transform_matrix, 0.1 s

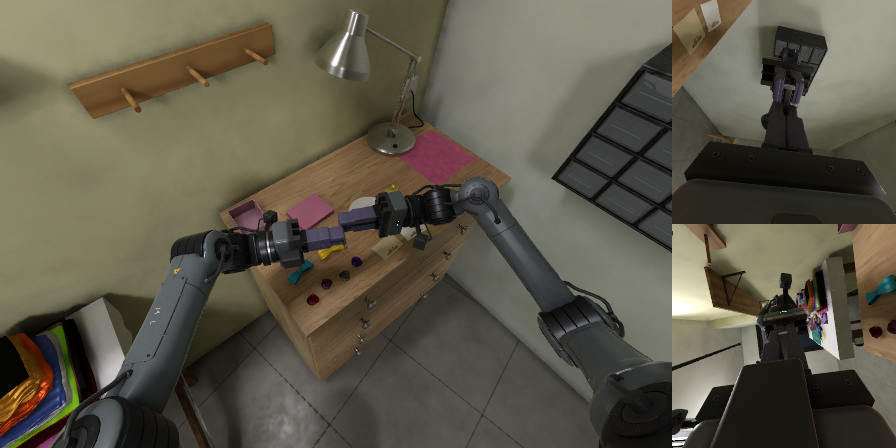R 509 -286 199, 44 90 -1, -1 0 -100, 13. L 490 -253 200, -44 -90 0, 0 0 100, 6. Base. Head -37 54. Camera 218 -44 723, 46 -35 -81, -60 -80 0
right matrix: 0.899 -0.006 0.438 0.509 -0.438 -0.003 0.899 -0.286 -0.005 -1.000 -0.005 0.199; gripper: 0.013
left matrix: 0.899 0.001 -0.439 0.490 -0.439 0.002 -0.899 -0.253 0.000 1.000 0.003 0.200; gripper: 0.006
base: 0.000 0.000 0.000
head: -0.647 0.951

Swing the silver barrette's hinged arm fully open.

right matrix: 0.887 -0.006 0.461 0.508 -0.461 -0.002 0.887 -0.286 -0.005 -1.000 -0.005 0.199; gripper: 0.000
left matrix: 0.910 0.001 -0.415 0.490 -0.415 0.002 -0.910 -0.253 0.000 1.000 0.003 0.200; gripper: 0.000
head: -0.645 0.951
